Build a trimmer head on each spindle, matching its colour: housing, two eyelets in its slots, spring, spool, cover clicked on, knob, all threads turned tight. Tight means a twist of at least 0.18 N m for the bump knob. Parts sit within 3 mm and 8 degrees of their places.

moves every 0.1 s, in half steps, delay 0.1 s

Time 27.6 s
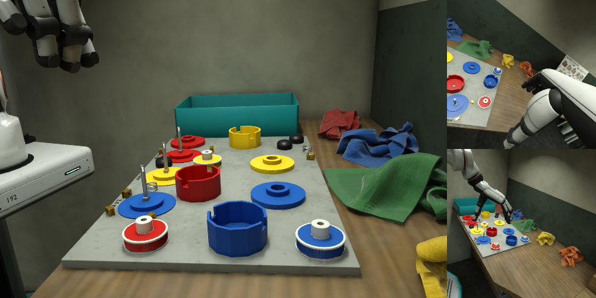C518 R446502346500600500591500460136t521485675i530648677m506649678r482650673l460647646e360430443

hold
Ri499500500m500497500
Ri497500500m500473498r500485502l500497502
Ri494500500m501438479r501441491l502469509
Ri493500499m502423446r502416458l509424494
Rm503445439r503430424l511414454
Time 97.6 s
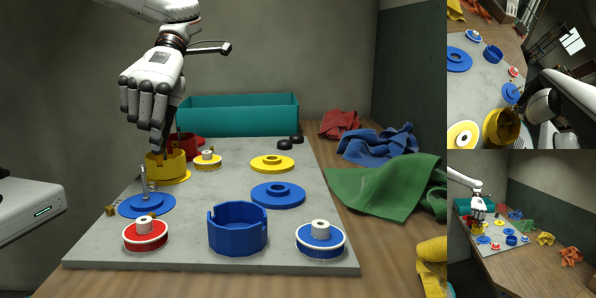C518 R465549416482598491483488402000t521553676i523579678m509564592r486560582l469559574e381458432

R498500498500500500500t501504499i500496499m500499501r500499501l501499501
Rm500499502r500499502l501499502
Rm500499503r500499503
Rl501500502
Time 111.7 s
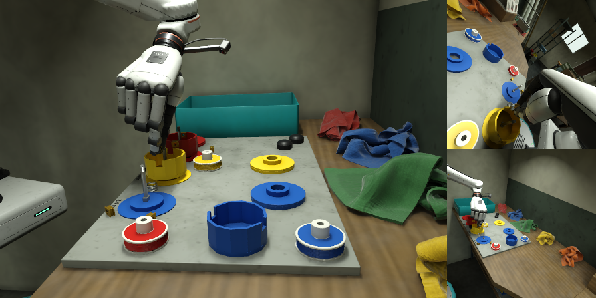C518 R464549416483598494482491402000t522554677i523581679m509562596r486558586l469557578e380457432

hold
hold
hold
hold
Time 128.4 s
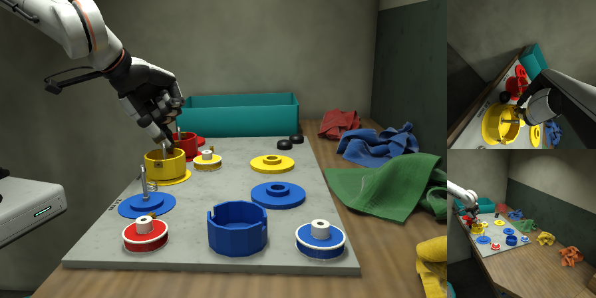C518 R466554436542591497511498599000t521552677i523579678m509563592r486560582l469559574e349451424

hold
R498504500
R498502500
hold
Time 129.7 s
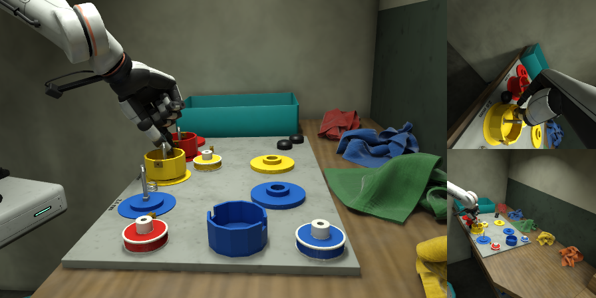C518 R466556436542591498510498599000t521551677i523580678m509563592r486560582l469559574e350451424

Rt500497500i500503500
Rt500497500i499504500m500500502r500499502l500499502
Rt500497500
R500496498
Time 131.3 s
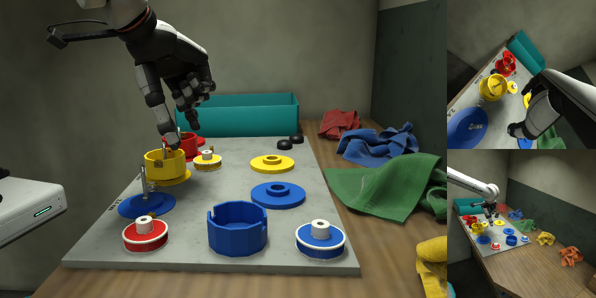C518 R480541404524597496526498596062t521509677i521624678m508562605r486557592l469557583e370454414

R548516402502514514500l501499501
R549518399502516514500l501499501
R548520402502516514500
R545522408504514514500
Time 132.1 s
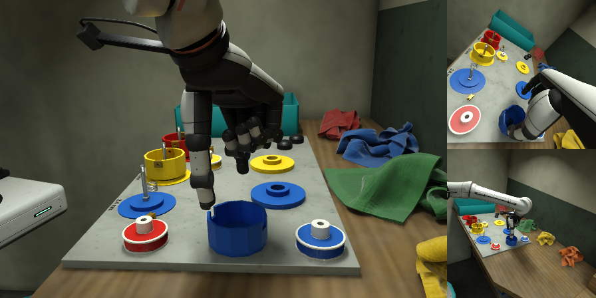C518 R499549364502600500545499589065t521507677i521625678m509562605r486557594l470556584e401478389

R506512485
R501504496498502500500
R500500500
hold
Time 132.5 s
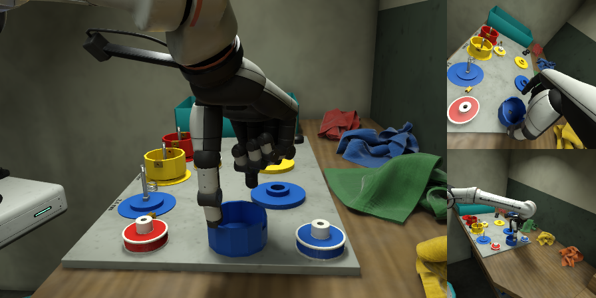C518 R501552360500600501547500588065t521507677i521625678m509562605r486557594l470556584e405484386

hold
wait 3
R498498502
hold
R498498502
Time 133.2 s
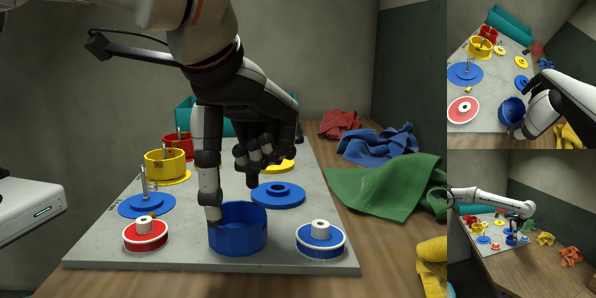C518 R501552360500600500547500588065t521507677i521625678m509562605r486557594l470556584e404483386

hold
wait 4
R498504500
R498510500
R498516500
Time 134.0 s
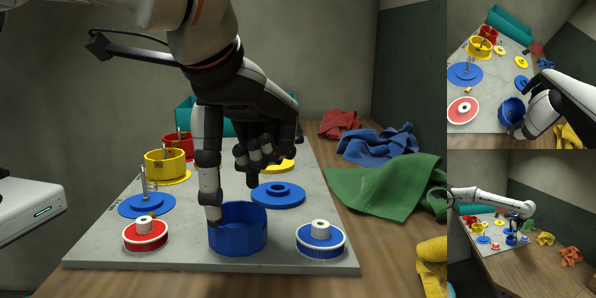C518 R501553360500600500547500588065t521507677i521625678m509562605r486557594l470556584e405483386

R498522500
R498524500
R498524500
R498518500
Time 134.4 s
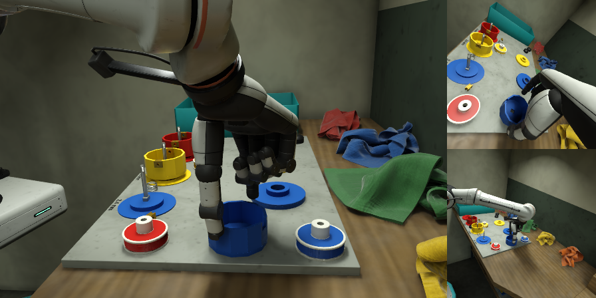C518 R501558360500600500547500588065t521507677i521625678m509562605r486557594l470556584e405484386

R498512500t500503500i500498500
R500504500t500505500i500496500
R498500500500498498500t500505500i500496500
R498498500t500505500i500496500
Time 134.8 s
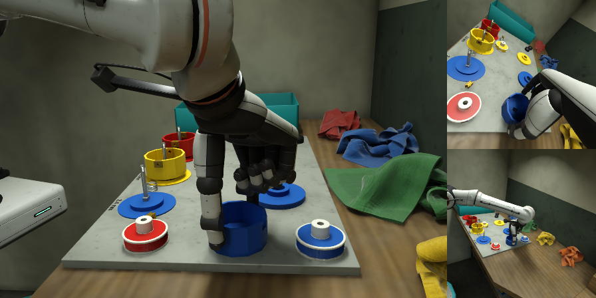C518 R501561360500600500547500588061t521509677i521623678m509562605r486557594l470556584e405484386

R498498500500502500500t500505500i500496500
Ri500496500
Rt500504500i500495500
Rt500499500i501500500
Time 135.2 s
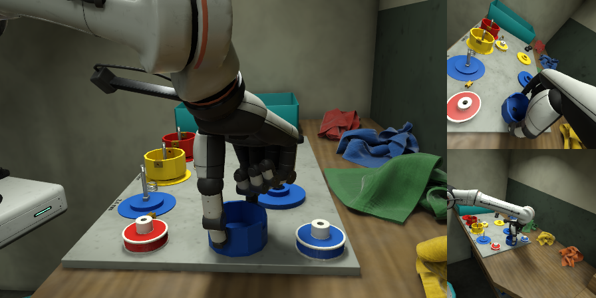C518 R501561360500600500548500588054t521515677i521618678m509562605r486557594l470556584e405484386

Rt501505500i501495500m500500499r500500499
Rt501511499i501489499m500500495r500500496l500500497
Rt501516499i501485499l501500496
Rm500500495r500500496
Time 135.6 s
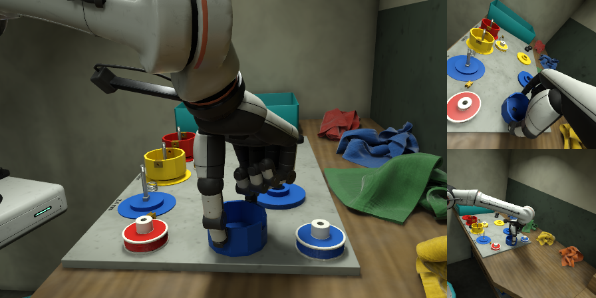C518 R501561360500600500548500588052t522516676i522617678m509562602r486557592l470556582e405484386

R498498500t501517499i501484499m500500495r500500496l501501496
R498496500r500500496
R496486503m500500496r500501496l501501497
R493472505500504500500m500500496r500501496l500501497
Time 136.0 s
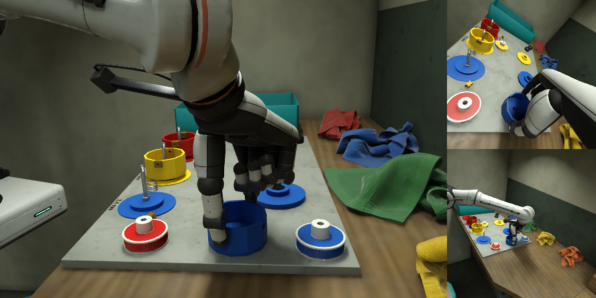C518 R501560360500600500548500588051t522517677i522616678m509562597r486557587l470557578e405484386

R480458515500516500500
R465450526500528500500m500500496r499501496l500501497
R455450533500536498500
R449454538500542500500m500501497r499501497l500501498
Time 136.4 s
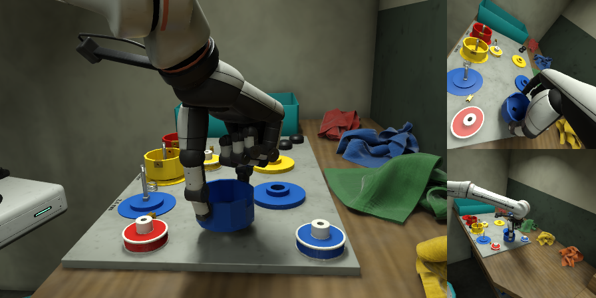C518 R495550365501600500563500577051t522517677i522616678m509562591r486558582l470558574e393470393

R446458543500544500500
R444462545500546500500m500502498r500502498l500501499
R440466546500550500500
R437468548500552500500
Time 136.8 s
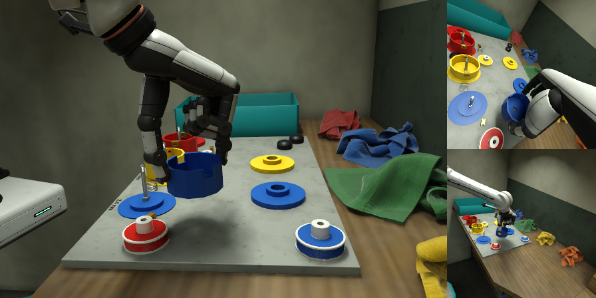C518 R484543374500600500584499553052t522517677i522616678m509564589r486559580l469559573e378458404

R437470550500552500500t500516499r500502499
R435474551500552500500
R437480548500550502500
R446488543500544502500
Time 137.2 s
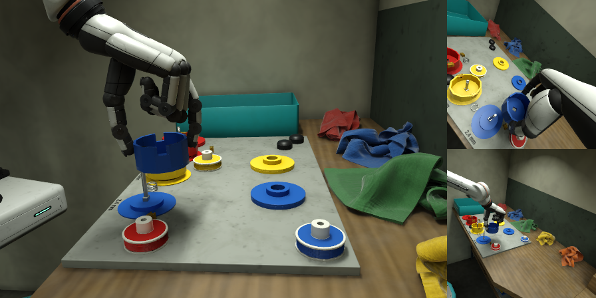C518 R471538384501600501599498516052t521517677i522616678m509564589r486561579l469559572e353451421

R458496533500536500500
R471504523500526502500
R480508515500516502500
R489510508500508502500
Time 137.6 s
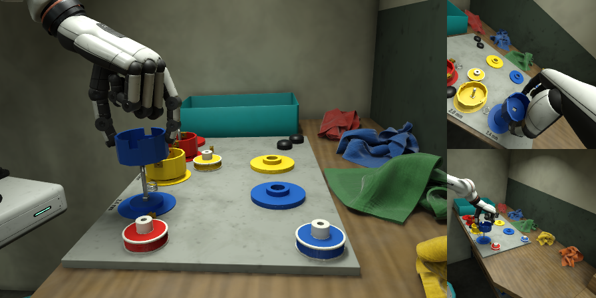C518 R462538391502600501600498491052t521517677i522616678m509564589r486561579l469559572e337451429

R495508505
hold
hold
hold
hold
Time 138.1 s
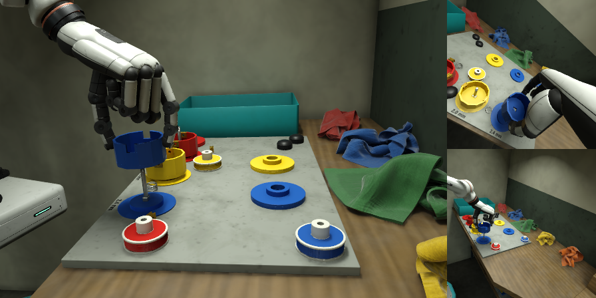C518 R461539392501600501599499489052t521517677i522616678m509564589r486561579l469559572e335452429

hold
R498500498
R500500498
R500498498
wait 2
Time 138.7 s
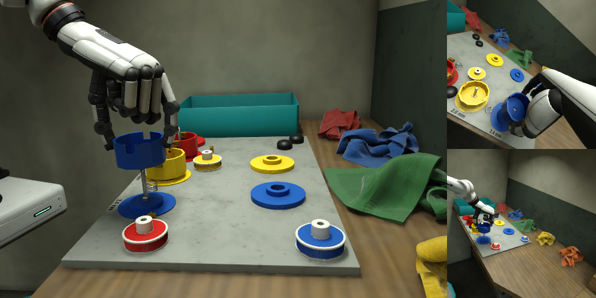C518 R461539392501600501599499489052t521517677i522616678m509564589r486561579l469559572e335452429

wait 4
R498506500
R498514500
R500522500t502516499
R500530498498502500500
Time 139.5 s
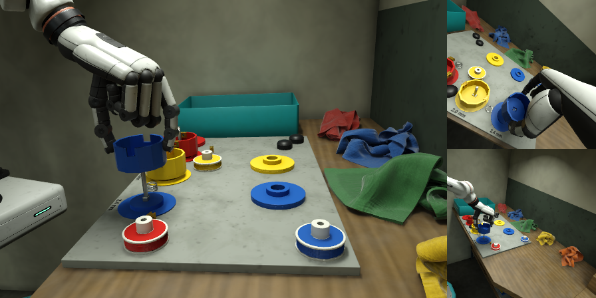C518 R461542392501600501599499489052t521517677i522616678m509564589r486561579l469559572e336452429

R498536498
R498538500500500500500
R498538500
R500534498500500500500
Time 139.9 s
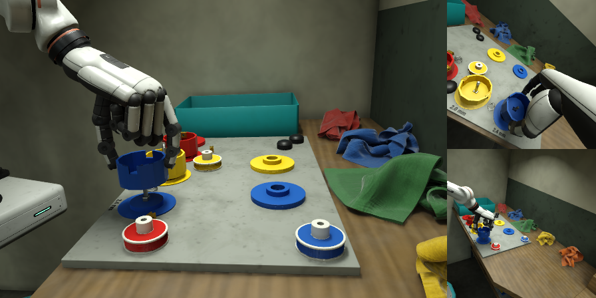C518 R461550392500600500599500488052t522517677i522616678m509564589r486561579l469559572e338451428

R498524500
R498516500
R500512500
R500512498
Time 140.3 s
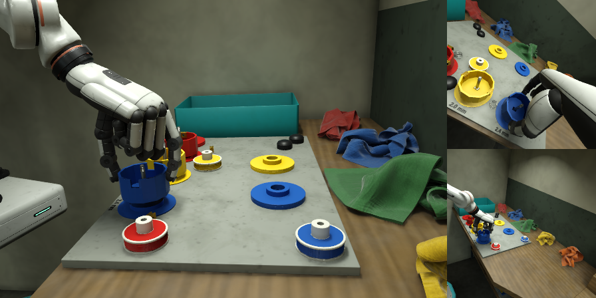C518 R461555392500600500599500488052t522517677i522616678m509564589r486561579l469559572e340451427

R498510500
R498508500
R498508500
R498506500
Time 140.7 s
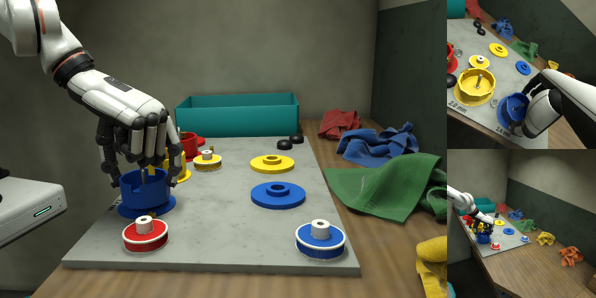C518 R461558392500600500599500488052t522517677i522616678m509564589r486561579l469559572e341451427

R500504500
hold
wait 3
Rt500508500i500492500
R498500500500498500500t501500500i500499500
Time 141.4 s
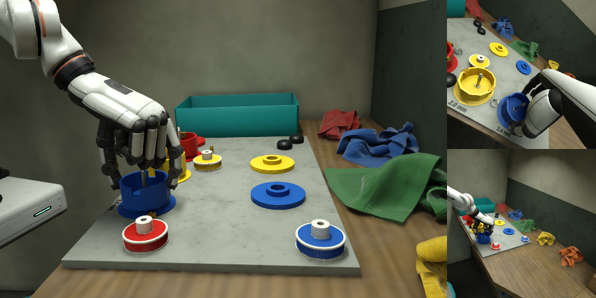C518 R461558392500600500599500488052t522517677i521616678m509564589r486561579l469559572e342451427

Rt500499500i500501500
Rt500498500i500501500
Rt500498500i500502500
R500498498t500497500i500502500
R500498498t500495500i501505500m500498506r500498505l501498503
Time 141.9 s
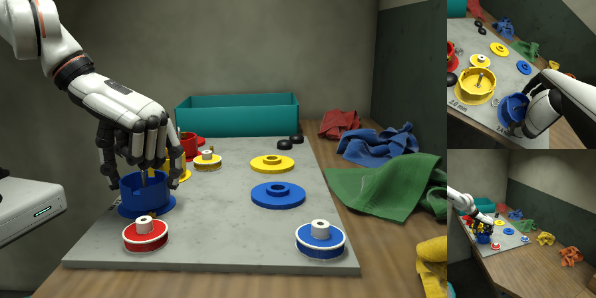C518 R461558392500600500599500489056t522514677i521619678m509564589r486561579l469559572e342451427

Ri500504500m500497510l501496505
R498498500t499498500m500498512r500496506l501497508
R498488500m500500509r500498507l500499505
R500474498t499502500i500497500m500501507r500499509l501500507
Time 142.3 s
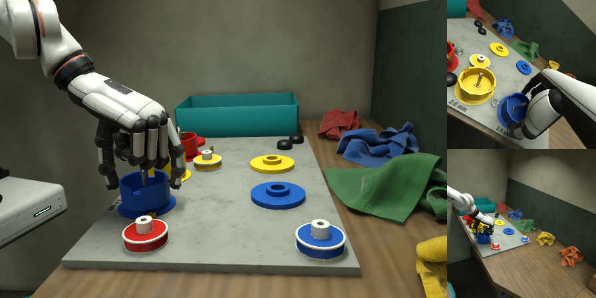C518 R461558392500600500599500489061t522510677i521623678m509561600r486557586l470556579e342451427

R501458492t500508500i500492500
R503452479t500511500i500488500
R509462452t500511500i500488500l500500501
R515482429t500510500i500488500
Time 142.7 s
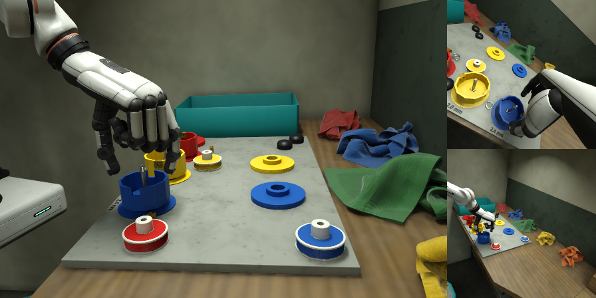C518 R462549386501600500599499489045t521520677i521611678m509562605r486557594l470556585e341451427

R517496416t500509500i500488500
R517502416t500509500i500489500
R515508425t500510500i500494500
R512510435t500500499
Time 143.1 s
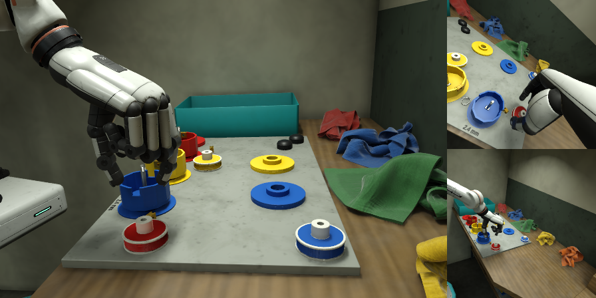C518 R466549369500600501599500489028t521531677i521599678m509562605r486557594l470556585e352451421

R507510454t501505499i501492499m500500498r500500499l500500498
R506510471t500503500i500498500m499500500r499500500l501500500
R502508488t500505500i500496499l501500500
R499504494t499500500i499502500r500500501
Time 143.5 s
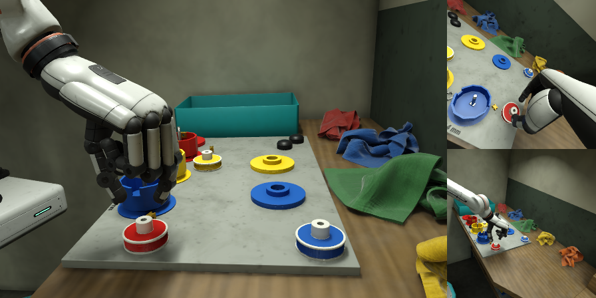C518 R468551362500600501599500489022t522535677i522595678m509562605r486557593l470556584e357451417

Rt500501500m500500501
hold
R500498502500500498500
hold
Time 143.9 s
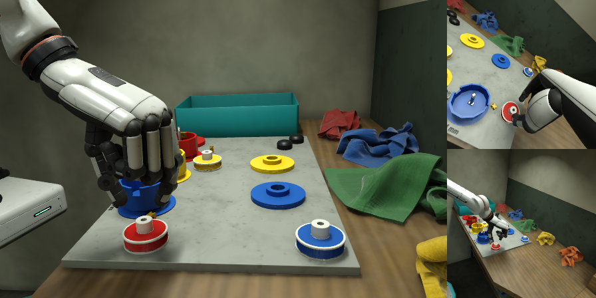C518 R468552361500600500599500489021t521536676i522596678m509562605r486557594l470555584e357451417

hold
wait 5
R498504500i501501500
R496510501
R496518501
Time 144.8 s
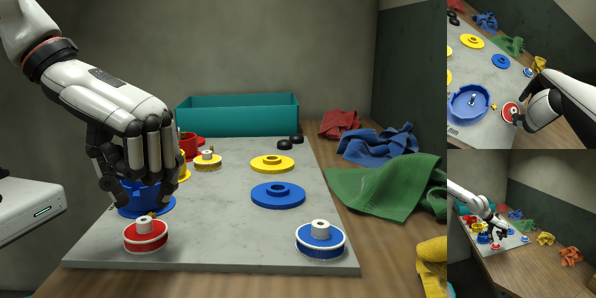C518 R468553361501600500599499489021t521536676i522597678m509562606r486557594l470555584e357451417

R498522500i499500500
R498524500
R498524500
R498520500
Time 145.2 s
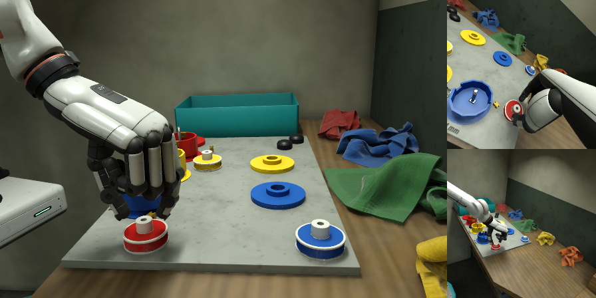C518 R468557362501600500599499489021t521536676i522597678m509562606r486557594l470555584e358452416

R498514500t500502500i500498500
R498506500t500505500i500496500
hold
Rt500504500i500496500
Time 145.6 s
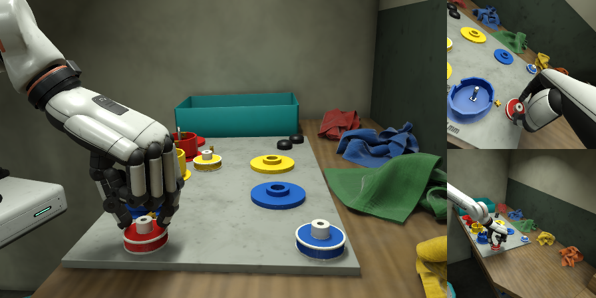C518 R467560362501600500599499489017t522539676i522595678m509562605r486557594l470555584e359452415

R500498500t500504500i500496500
Ri500496500
Rt500503500i500496500
Rt500504500i500496500
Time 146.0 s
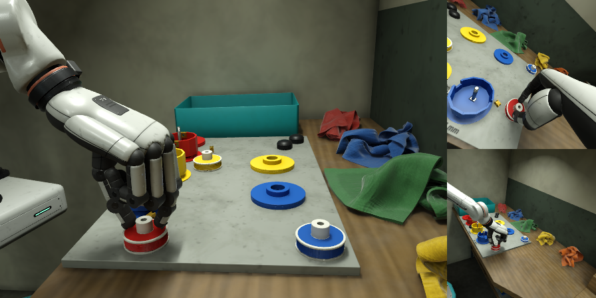C518 R468560361501600500599499489011t522544676i522590678m509562605r486557594l470555584e359452415

Ri500495500
Rt499499500i499498500
Rt500503499i500496499m500500499r500500499
Rt500509497i501492497m500500496r500500496l500500497
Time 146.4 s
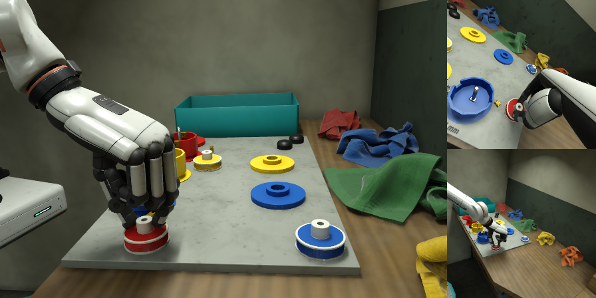C518 R468560361501600500599499489009t522545677i522588679m509562605r486557594l470555584e359452415

Rt501513496i502489496m500499495l501500496
R498498500m500500495r500500496
R498486500t501512497i502489497m500500495r500500496l501501496
R498470502m500500496r500500496
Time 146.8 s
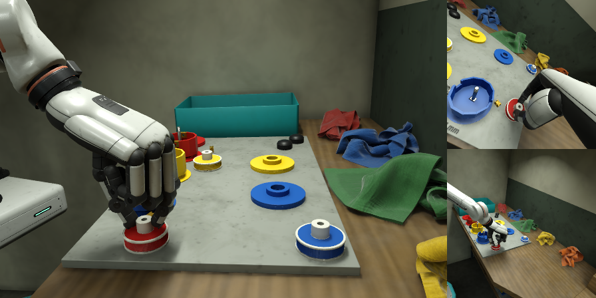C518 R467560362501600500599499489006t522547676i522586678m509562600r486557589l470556581e359452415

R500452510i501489497m500500496r500501496l501501497
R497440523m500500496r500501496l500501497
R498430543
R500430563m500500496r499501496l500501497
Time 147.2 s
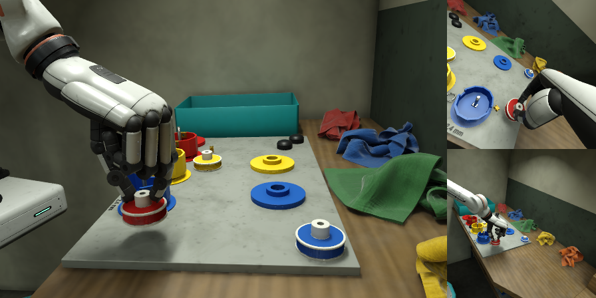C518 R468547367501600500599499489006t522547676i522587678m509562595r487558584l470557576e353451421

R500440581m500500496l500501497
R500454589
R500464595m500501497r500502498l500501498
R500472595
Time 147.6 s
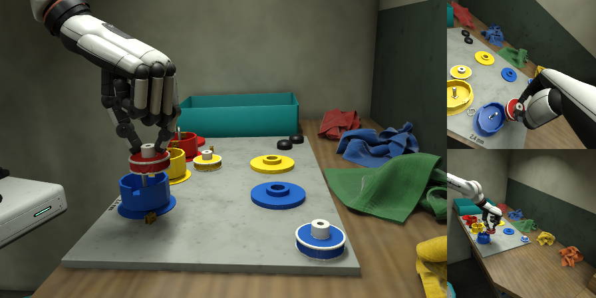C518 R468537383501600500599499489006t522547676i522587678m509562591r486558581l469558573e345451426

R501480599
R501484601m500501499r499502499
R499488601
R499492599
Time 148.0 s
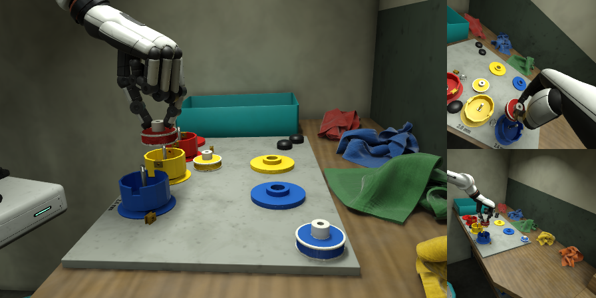C518 R468533405501600499599499489007t522547676i522587678m509564589r486561580l469559572e336451427

R501496599
R501500601
R499504601
R499506601
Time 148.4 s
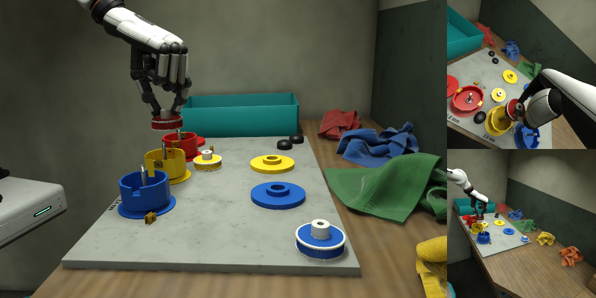C518 R469533427501600500599499489007t522547676i522587678m509564589r485561579l469559572e333452424

R501510601
R501512597
R499516585502500500500
R500516569
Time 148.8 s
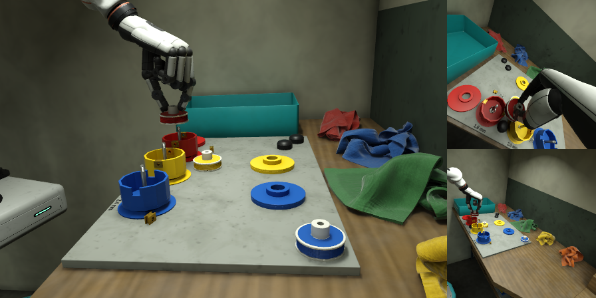C518 R469535449501600500599499489007t522547676i522587678m509564589r485561579l469559572e336451422

R499514547
R499512531
R498510514
hold
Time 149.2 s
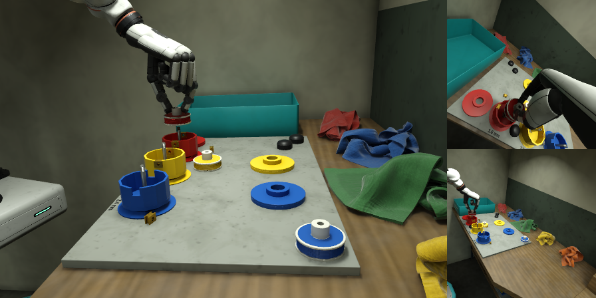C518 R469539459501600500599499489007t522547676i522587678m509564589r485561579l469559572e341451422

R500500498
hold
hold
hold
hold
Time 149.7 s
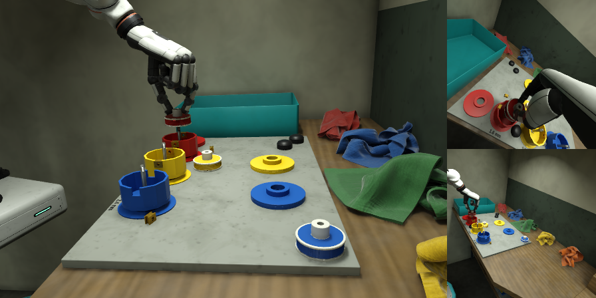C518 R469539459501600500599499489007t522547676i522587678m509564589r485561579l469559572e341451422

hold
Rt500511497i502488496
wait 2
R498502498
R498506498
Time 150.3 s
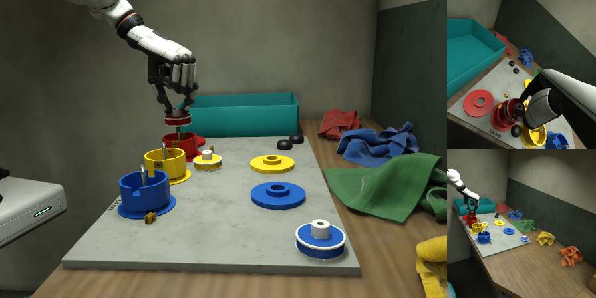C518 R469539459501600501599499489007t522547676i522586678m509564589r485561579l469559572e341451422

R498508498
R498508500
R498508498
R498506498
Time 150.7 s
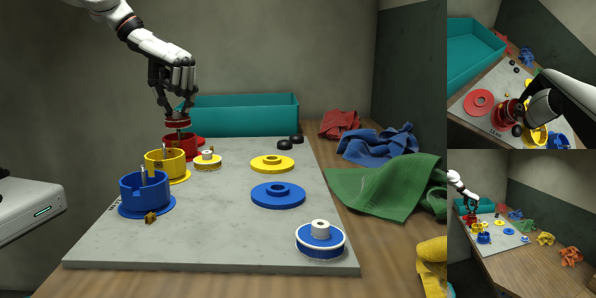C518 R469541459501600500599499489007t522547676i522586678m509564589r485561579l469559572e342451422

hold
R500500498
R500500498
hold
hold
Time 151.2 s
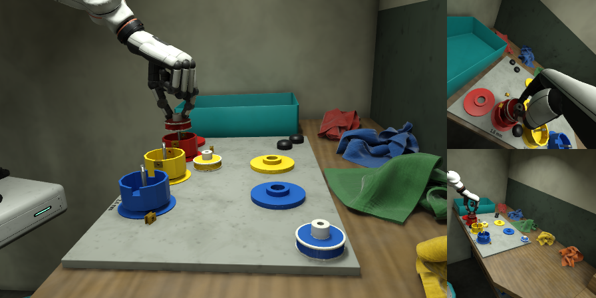C518 R469542459501600500599499489007t522547676i522586678m509564589r485561579l469559572e342451422

R498504498
R498510498
R500518498
R500522498
R498522498
